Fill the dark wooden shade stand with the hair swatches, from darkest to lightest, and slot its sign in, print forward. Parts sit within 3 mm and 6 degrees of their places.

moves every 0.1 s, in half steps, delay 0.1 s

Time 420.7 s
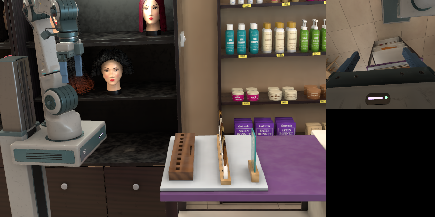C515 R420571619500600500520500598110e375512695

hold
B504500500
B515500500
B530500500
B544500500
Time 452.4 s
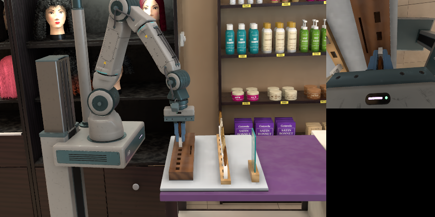C515 R512639635501600499401501510011e464515672

R500500500500500500533
hold
hold
hold
R500486500
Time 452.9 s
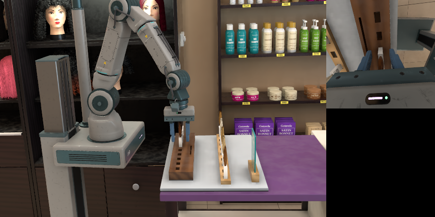C515 R512639635501600499401501510044e464515672

R500458500
R500428497
R500404497
R511404480
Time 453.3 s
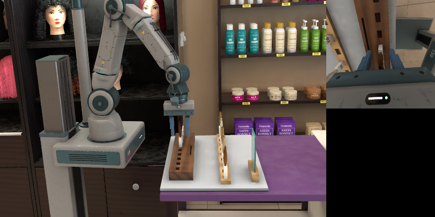C515 R512630635501600499401501510044e457513673

R525424450
R542454421
R551480405
R551496399
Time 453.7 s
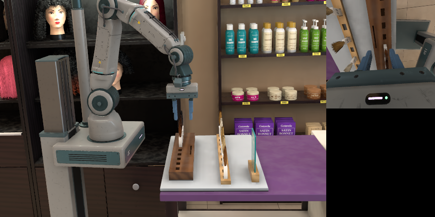C515 R517614626501600499401501510044e455513673

R551502399e589534463
R551506399
R552508401
R551510399
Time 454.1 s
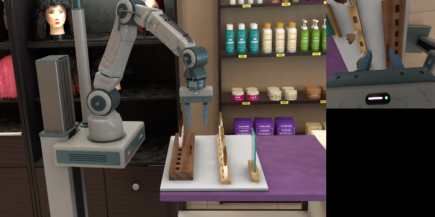C515 R527614605500600499401500510044e473520665

R551510399
R551516402
R550526404
R542548421
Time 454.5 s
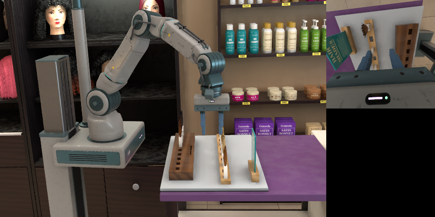C515 R538616584500600499401500510044e487531651

R528576447e543560455
R515590473e535546472
R505588491e524534484
R500570500
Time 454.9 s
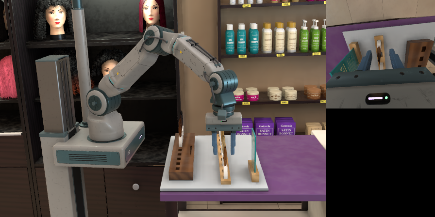C515 R545630572500600500401500510044e496544640

R499548501
R500524500
R500510500
hold
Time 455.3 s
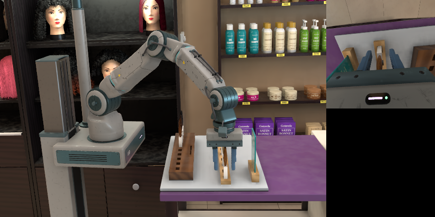C515 R545641571501600499401501510044e498548639

hold
hold
R503504503
R506508505
hold
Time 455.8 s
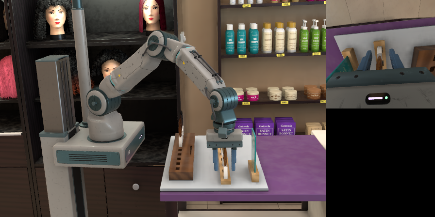C515 R545642572501600499401501510044e499548639

hold
R500500500
hold
R500500500500500500460
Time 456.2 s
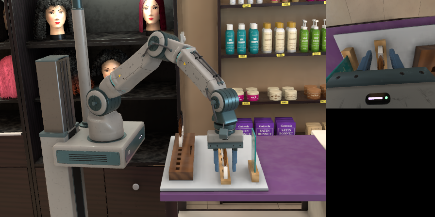C515 R546643572501600499401501510044e499549639

R500500500500500500460
R500500500500500500471
hold
R500496500
